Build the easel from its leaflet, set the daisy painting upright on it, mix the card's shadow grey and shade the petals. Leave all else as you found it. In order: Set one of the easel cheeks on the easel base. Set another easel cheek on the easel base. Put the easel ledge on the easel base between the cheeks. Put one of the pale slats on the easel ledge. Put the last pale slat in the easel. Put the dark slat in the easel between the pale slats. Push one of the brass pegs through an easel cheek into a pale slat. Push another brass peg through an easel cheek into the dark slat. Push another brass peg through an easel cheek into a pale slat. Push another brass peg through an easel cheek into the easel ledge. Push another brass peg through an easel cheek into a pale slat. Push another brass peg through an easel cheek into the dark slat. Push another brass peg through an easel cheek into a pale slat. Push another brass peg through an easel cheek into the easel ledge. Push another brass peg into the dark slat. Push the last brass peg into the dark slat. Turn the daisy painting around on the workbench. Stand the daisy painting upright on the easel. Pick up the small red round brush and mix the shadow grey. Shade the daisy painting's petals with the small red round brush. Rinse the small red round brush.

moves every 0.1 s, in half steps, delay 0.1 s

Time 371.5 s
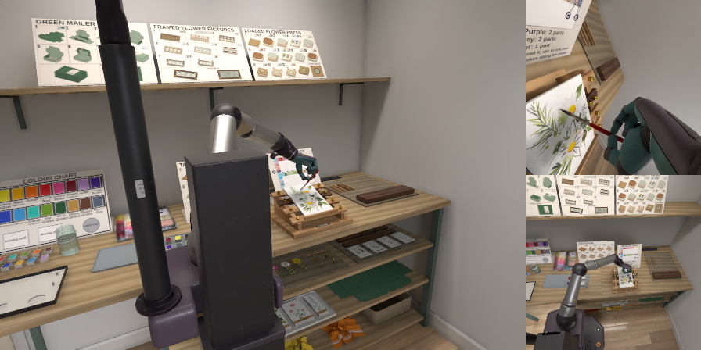C516 R552596557531588464583494555000t518536606i519553608m506544568r490541561l479540555e472518487

R523504491
R507500495
R492496500
R479492503
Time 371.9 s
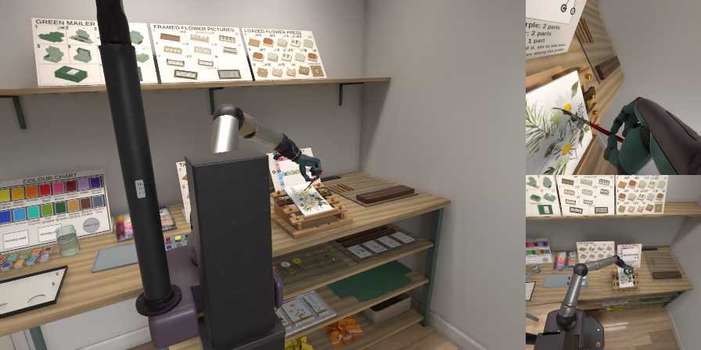C516 R555597556530588463583494555000t518536606i519553608m506544568r490541561l479540555e473519487

R476490505
R478482507
R481474512
R492476519
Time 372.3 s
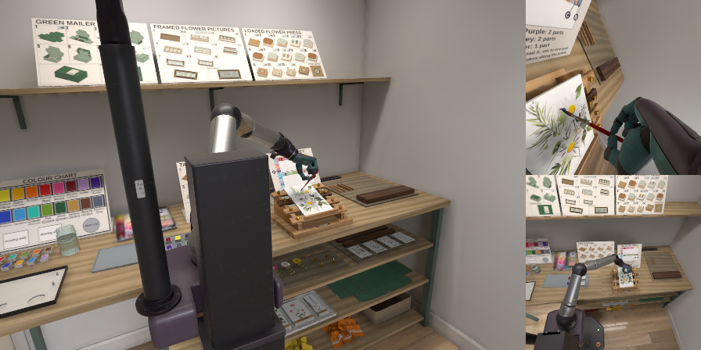C516 R551595558531588463583494555000t518536606i519553608m506544568r490541561l479540555e472518487

R506486520
R516506510
R520518494
R518520484
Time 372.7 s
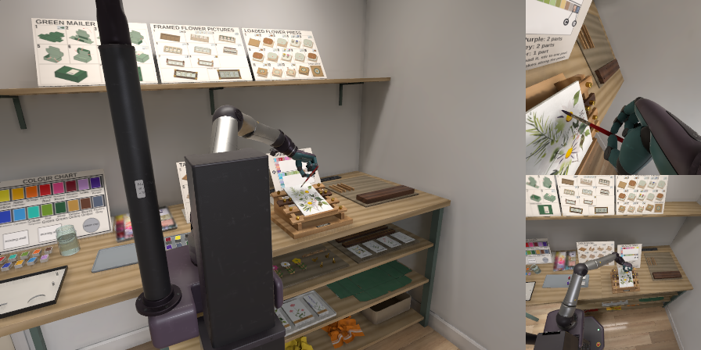C516 R552593561531588463583494555000t518536606i519553608m506544568r490541561l479540555e473520488

R519514480
R518508484
R516504485
R508492494
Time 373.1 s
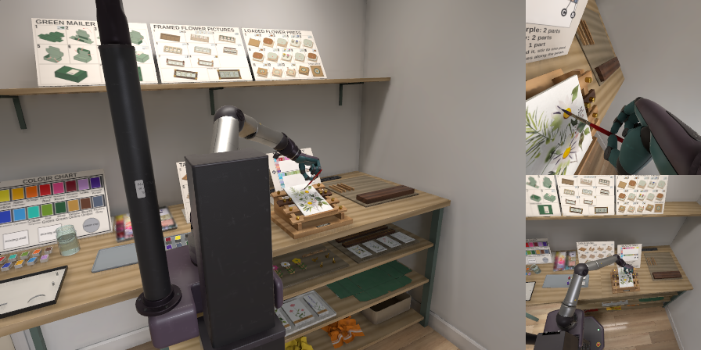C516 R555596558531588463583494555000t518536606i519553608m506544568r490541561l479540555e474520488

R499480504
R485474521
R478478534
R485496521
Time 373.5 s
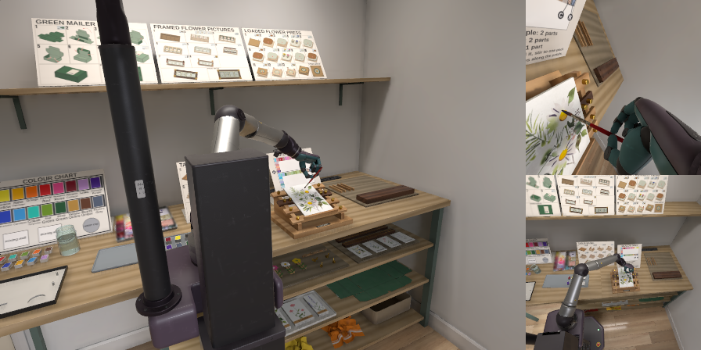C516 R555593560531588463583494555000t518536606i519553608m506544568r490541561l479540555e474520488

R500512500
R512518482
R515514477
R515508479
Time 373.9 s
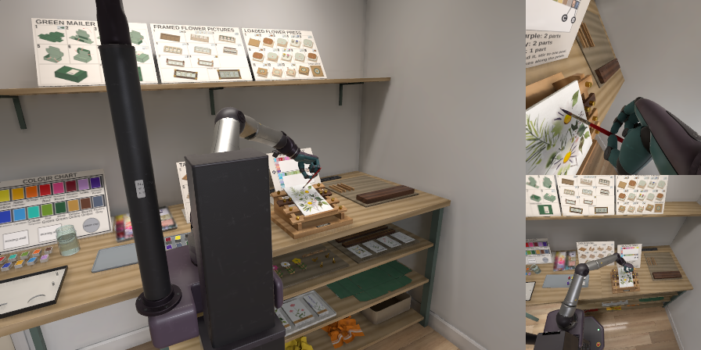C516 R555595560531588463583494555000t518536606i519553608m506544568r490541561l479540555e474521489

R513504480
R507492489
R500480502
R500476527t499502499i501497498
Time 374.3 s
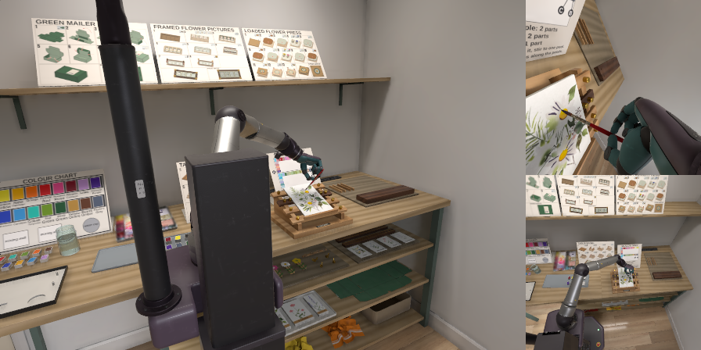C516 R557595558531588463583494555000t518536606i519553608m506544568r490541561l479540555e475520488

R505480542
R510498529
R512514503
R506518481
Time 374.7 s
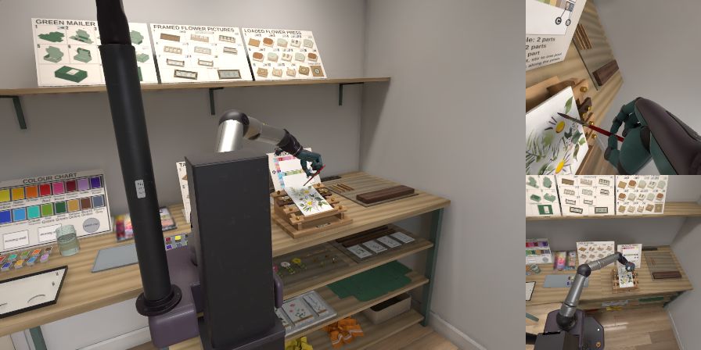C516 R557593564531588463583494555000t517536606i520553608m506544568r490541561l479540555e477524490

R504514472
R502508474
R499504475
R497492487
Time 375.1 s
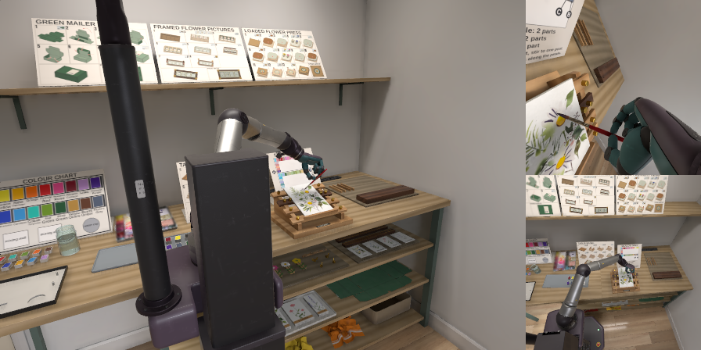C516 R558596560531588463583494555000t517536606i520553608m506544568r490541561l479540555e477523490

R494480499e503492495
R504476519e518508504
R514482530
R518502520
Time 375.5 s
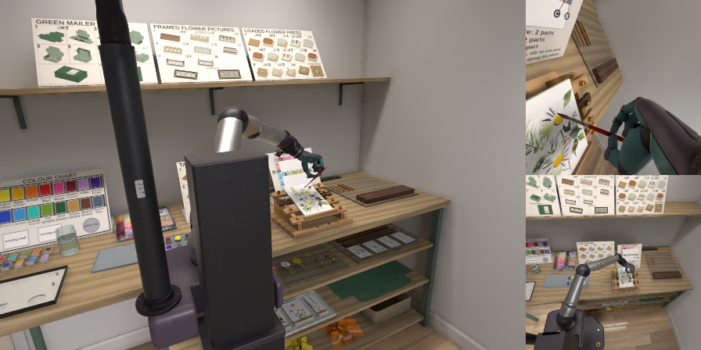C516 R558593561531588463583494555000t517536606i520553608m506544568r490541561l479540555e477521489

R515516499
R508516490
R503508488
hold
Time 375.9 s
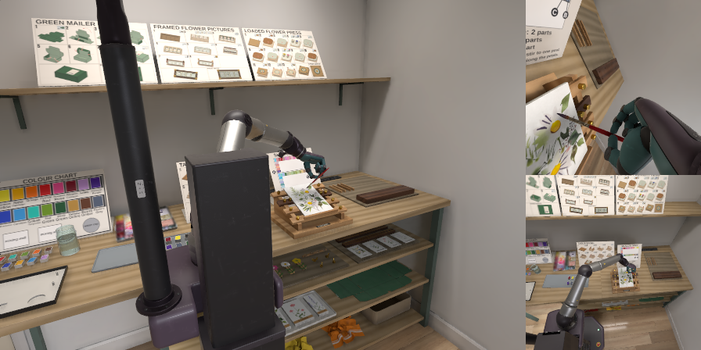C516 R561595562530588463583494555000t517536606i520553608m506544568r490541561l479540555e479524490

hold
hold
R498500491
R495502485
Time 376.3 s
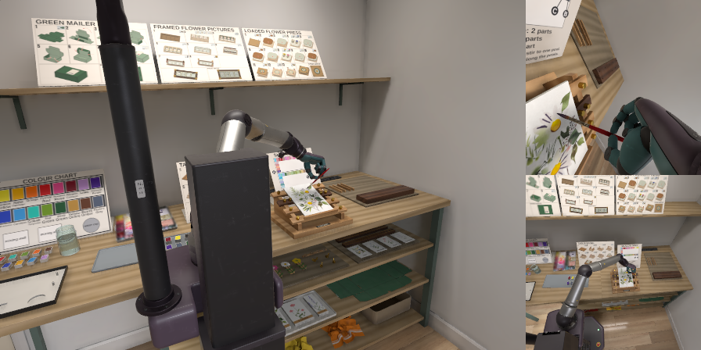C516 R561596562531588463583494555000t517536606i520553608m506544568r490541561l479540555e479524490

R492504480
R492502480
R496500491
R501496504
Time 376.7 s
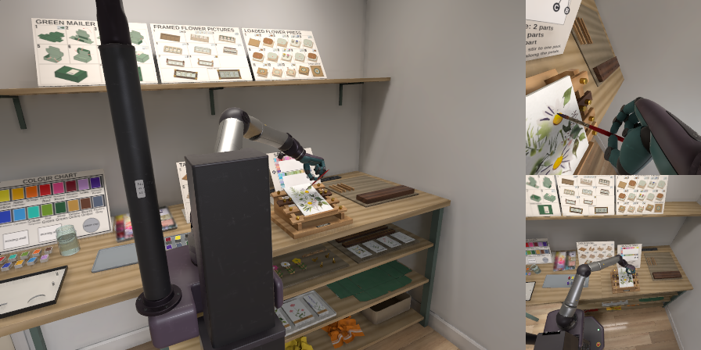C516 R560596559531588464583494555000t517536606i520553608m506544568r490541561l479540555e478522489

R505494513
R506492518
R502482517
R495474513
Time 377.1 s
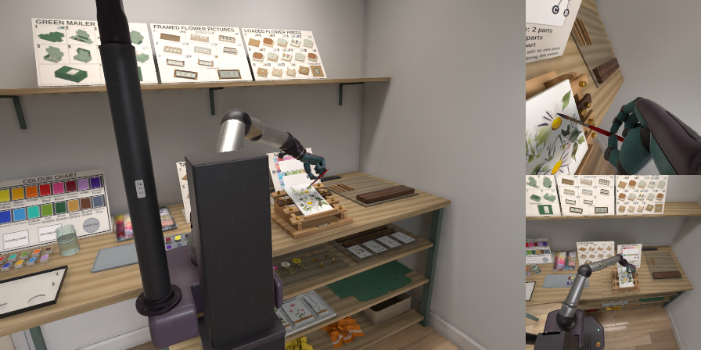C516 R561596561531588463583494555000t517536606i520553608m506544568r490541561l479540555e479523490

R492484492
R493502468
R501518461
R510522472
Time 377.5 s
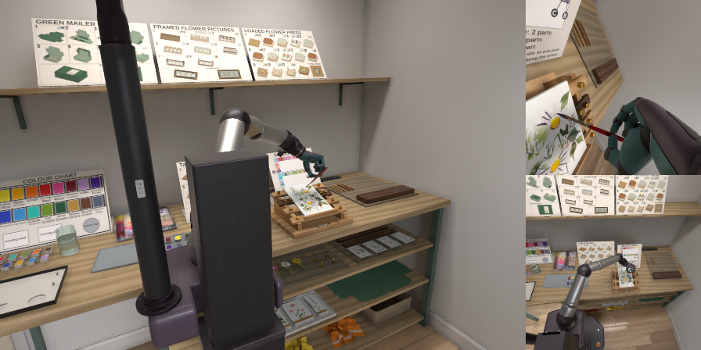C516 R560594560531588463583494555000t517536606i520553608m506544568r490541561l479540555e478522489

R517518489t501502499i500497498
R518508502
R517500508
R514496509
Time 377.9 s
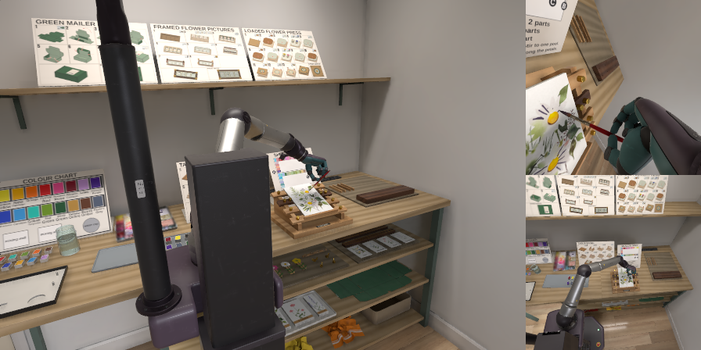C516 R562597558531588463583494555000t518536606i519553608m506544568r490541561l479540555e479522489

R505496503
R494498492
R485500486
R483498484
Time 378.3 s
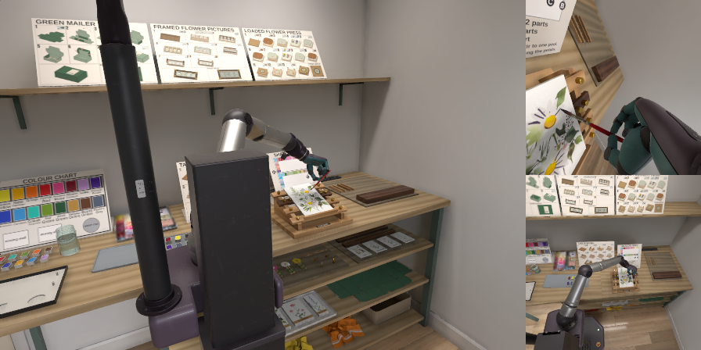C516 R563597559530588463583494555000t518536606i519553608m506544568r490541561l479540555e480523490

R494498492
R503498503
R514498509
R516496512
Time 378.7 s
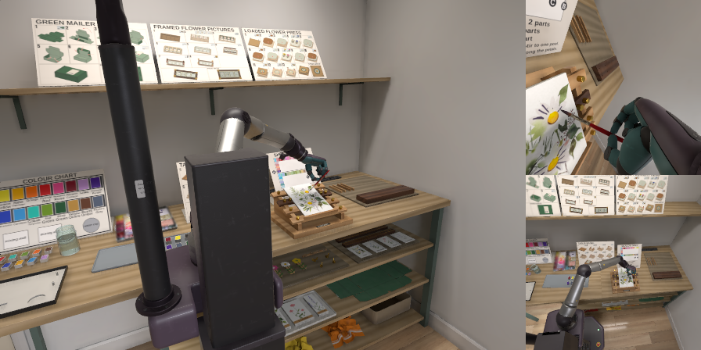C516 R562597558531588463583494555000t518536606i519553608m506544568r490541561l479540555e479522489

R509484514
R499476512
R483482492
R474498472
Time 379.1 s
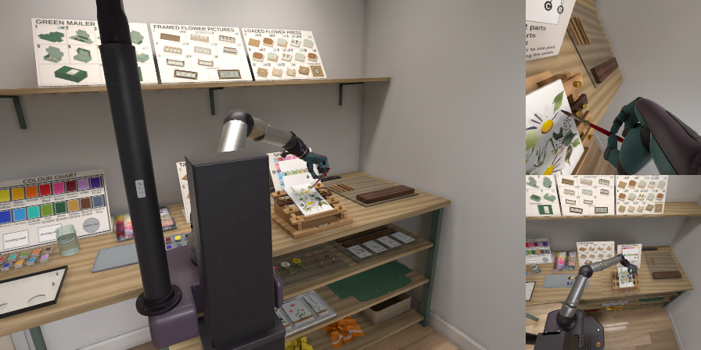C516 R564595561530588463583494555000t518536606i519553608m506544568r490541561l479540555e481524490

R481512465
R498520471
R514518485
R522512493
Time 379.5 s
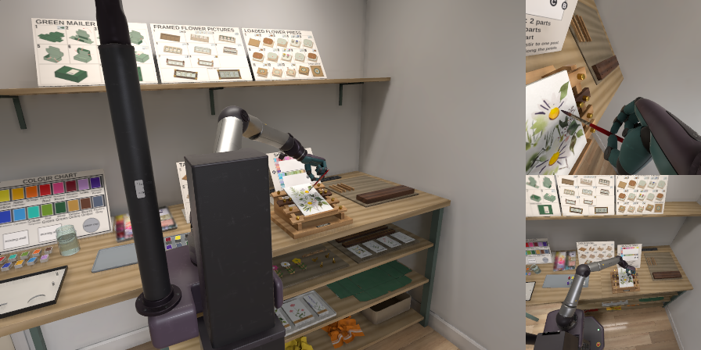C516 R561597556531588464583494555000t518536606i519553608m506544568r490541561l479540555e477521488

R523504497
R521502499
R506500499
R490498498
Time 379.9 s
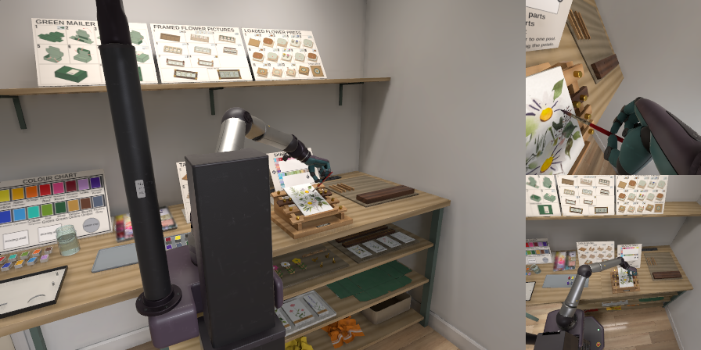C516 R565598556531588463583494555000t518536606i519553608m506544568r490541561l479540555e480522489

R480496496
R479494495
R491496496
R507498497
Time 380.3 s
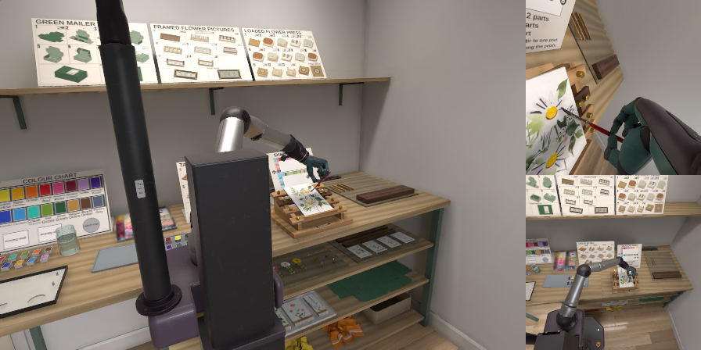C516 R562598556531588464583494555000t518536606i519553608m506544568r490541561l479540555e478521488

R519500498
R520498500
R508484502
R491466502
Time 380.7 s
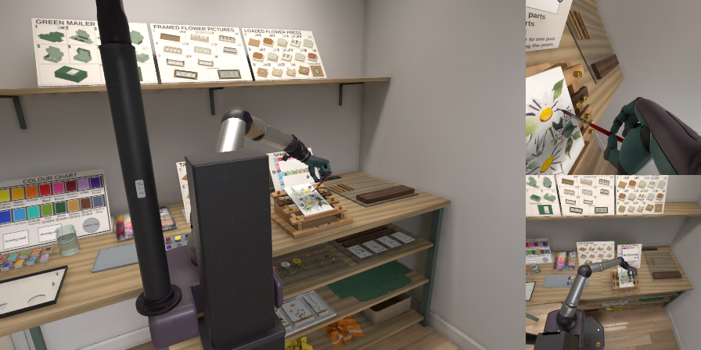C516 R565598556530588463583494555000t518536606i519553608m506544568r490541561l479540555e480522489

R472450490
R458446476
R467460474
R481478483
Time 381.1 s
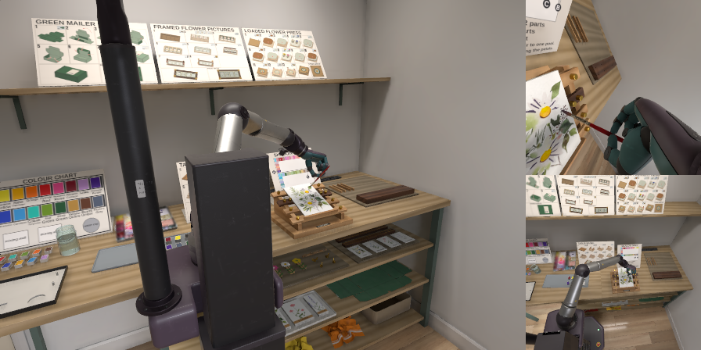C516 R561590555531588464583494555000t518536606i519553608m506544568r490541561l479540555e477518486

hold
hold
hold
R503476488
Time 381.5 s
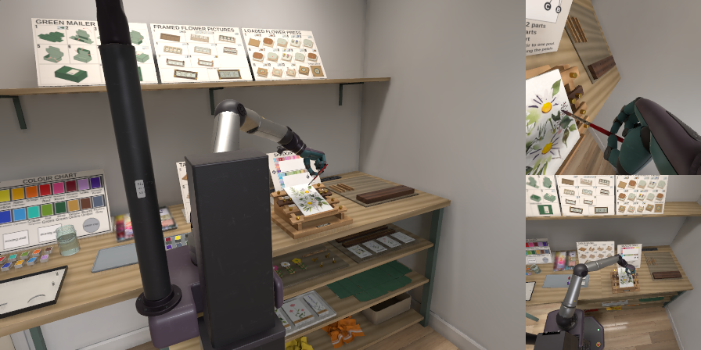C516 R559589554531588463583494555000t518536606i519553608m506544568r490541561l479540555e475515484

R506456483
R506456483
hold
hold
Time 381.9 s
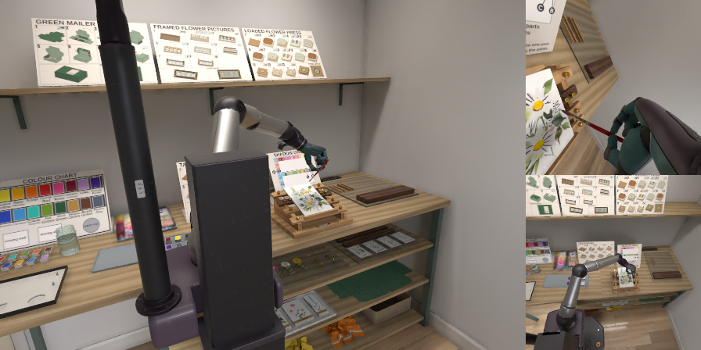C516 R560583551531588464583494555000t518536606i519553608m506544568r490541561l479540555e476513482

hold
B500501500
B500505500
B500514500
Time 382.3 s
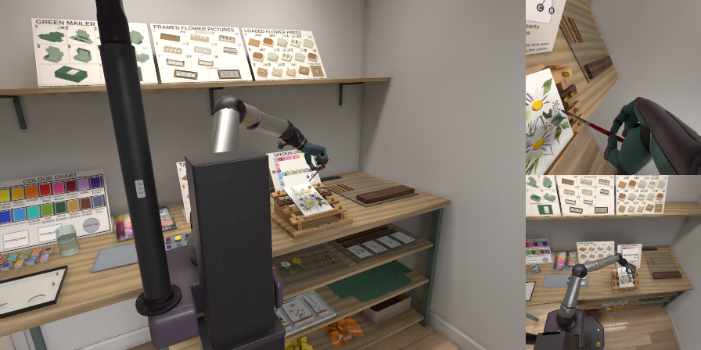C516 R560583551531588463583494555000t518536606i519553608m506544568r490541561l479540555e475513482

B499524500
B499535500
B499543500
B499551500
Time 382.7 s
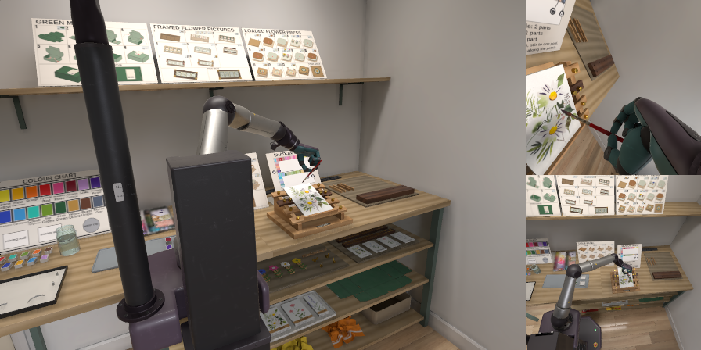C516 R550583547531588463583494555000t518536606i519553608m506544568r490541561l479540555e467512478

B498557500
B498563500
B498567501
B498570501
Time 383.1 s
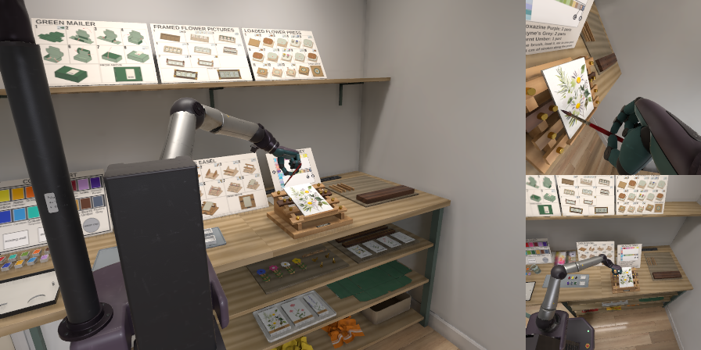C516 R527583537531588463583494555000t518536606i519553608m506544568r490541561l479540555e446512468

B498571500
B498570500
B498568500
B498565500
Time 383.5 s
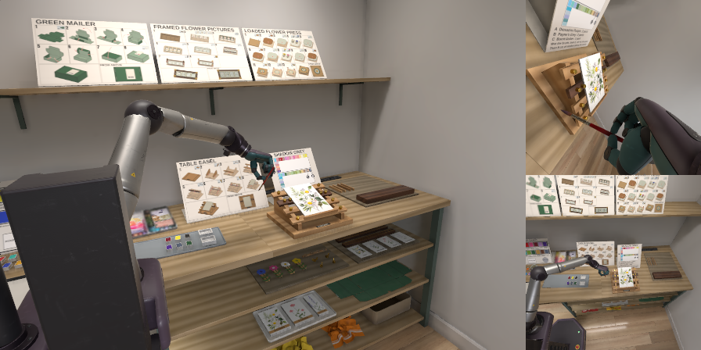C516 R500583524531588463583494555000t518536606i519553608m506544568r490541561l479540555e419513456

B498560500
B498553501
B499546501
B499538500
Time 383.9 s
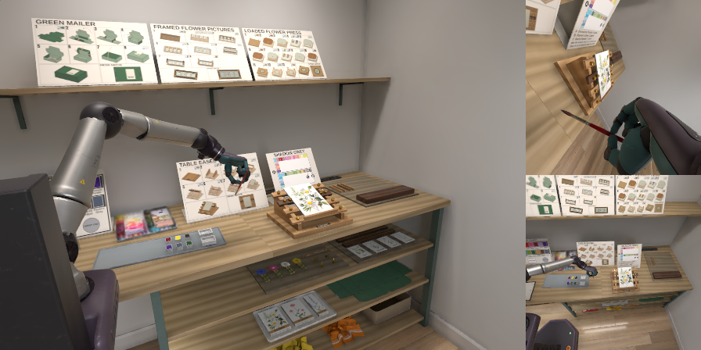C516 R477583514531588464583494556000t518536606i519553608m506544568r490541561l479540555e395513445

B499529500
B499519500
B500509500
R504500499
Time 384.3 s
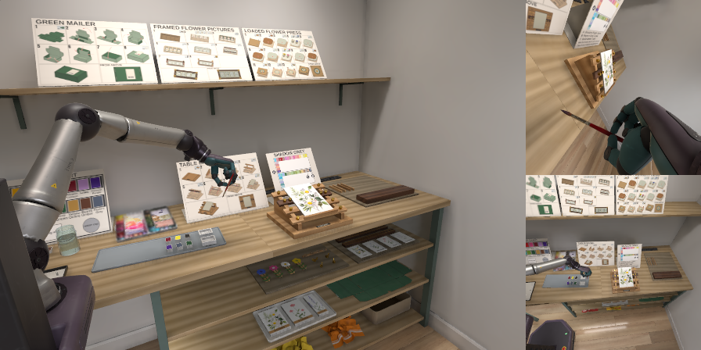C516 R467583510531588464583494556000t518536606i519553608m506544568r490541561l479540555e383513440

hold
hold
hold
hold
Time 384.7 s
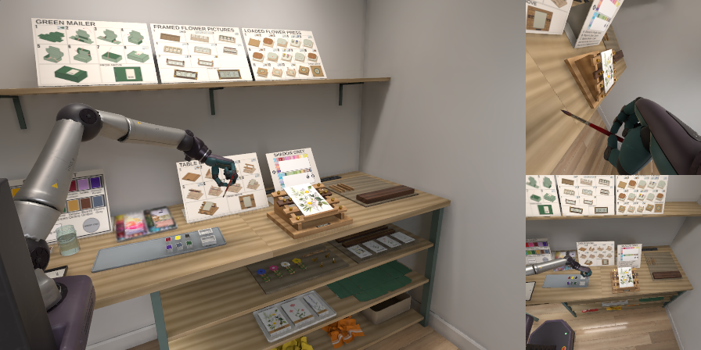C516 R468583510531588463583494556000t518536606i519553608m506544568r490541561l479540555e383513440

R454496496497490497500
R407492495493478494500
R370490495491470494500
R360490493490468491500
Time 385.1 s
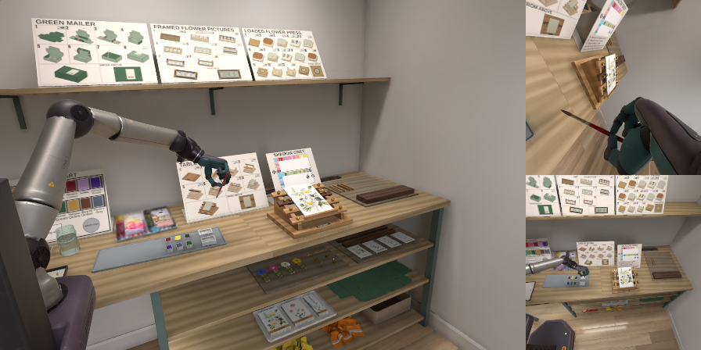C516 R458583510535586464578494562000t518536606i519553608m506544568r490541561l479540555e379510438

R364492494490468491500
R362494495490468491500
R363494498490468491500
R363496498492466492500
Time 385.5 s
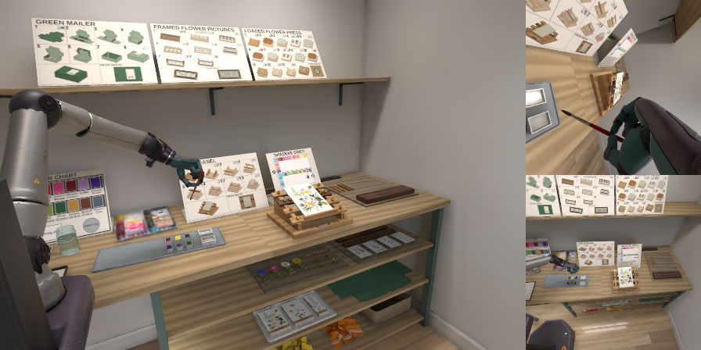C516 R435581509546582467565494576000t518536606i519553608m506544568r490541561l479540555e365503429

R363498498492464490500
R363500500492464490500
R363502500491464488500e461488462
R363502500491466488500
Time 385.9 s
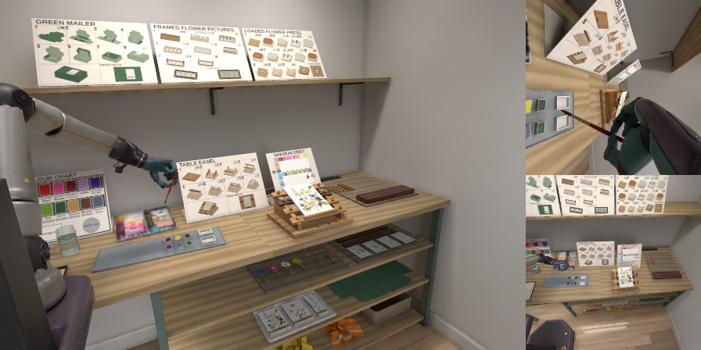C516 R412581510558577474547495588000t518536606i519553608m506544568r490541561l479540555e356500421

R365502500492466488500
R365502500492464488500
R365500498494464488500
R365500498497464487500
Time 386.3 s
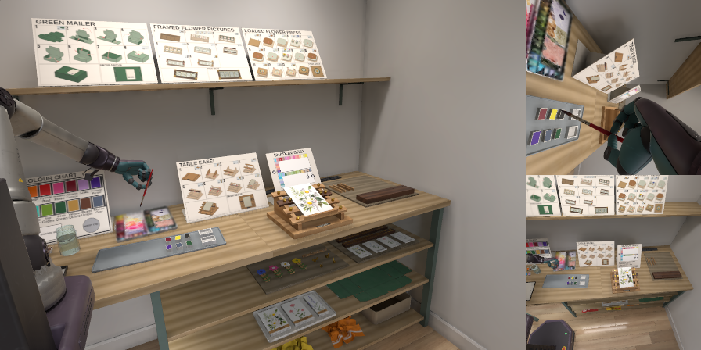C516 R388581511568572484526496596000t518536606i519553608m506544568r490541561l479540555e350498415

R365500498497464487500
R365500498497464487500
R365500498497464487500
R365502498497464487500
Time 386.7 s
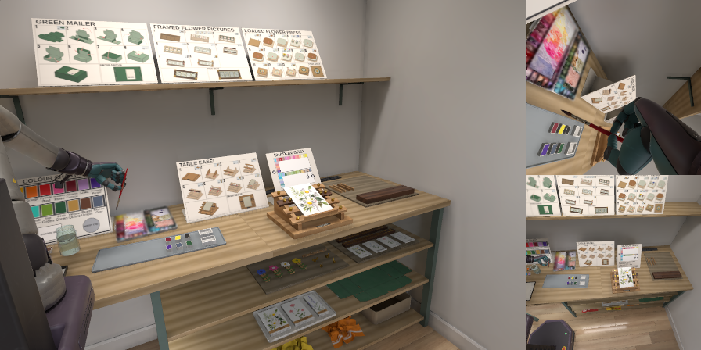C516 R365581511575566498505497600000t518536606i519553608m506544568r490541561l479540555e343499410

R365502498499464487500
R367502498499464485500
R367500498501464486500
R369502499501464486500
